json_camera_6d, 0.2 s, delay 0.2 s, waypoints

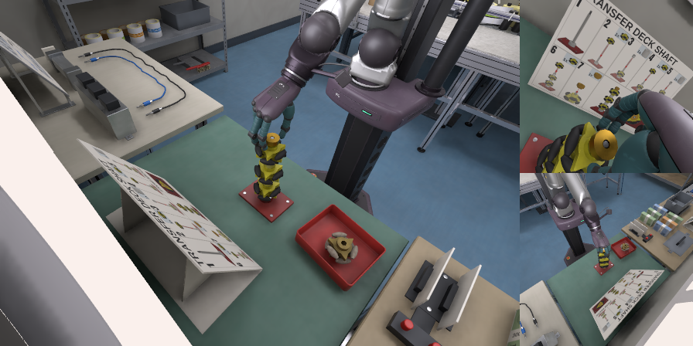R 30 -81 627, -4 66 75, -79 44 -42, 44, tips 15 17 124, 23 76 125, 6 77 125, -10 40 66, -21 39 59. Camera 655, 4 -67 -74
{"arm": {"position": [0.030, -0.081, 0.627], "rotation": [0.606, 0.616, -0.503, -0.794, 0.435, -0.424], "gripper": 0.044, "thumb": [0.015, 0.017, 0.124], "index": [0.023, 0.076, 0.125], "middle": [0.006, 0.077, 0.125], "ring": [-0.010, 0.040, 0.066], "little": [-0.021, 0.039, 0.059]}}

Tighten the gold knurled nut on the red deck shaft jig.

{"arm": {"position": [0.029, -0.082, 0.628], "rotation": [0.901, 0.353, -0.252, -0.431, 0.669, -0.606], "gripper": 0.044, "thumb": [0.015, 0.018, 0.124], "index": [0.023, 0.077, 0.125], "middle": [0.007, 0.077, 0.125], "ring": [-0.010, 0.041, 0.065], "little": [-0.021, 0.039, 0.059]}}
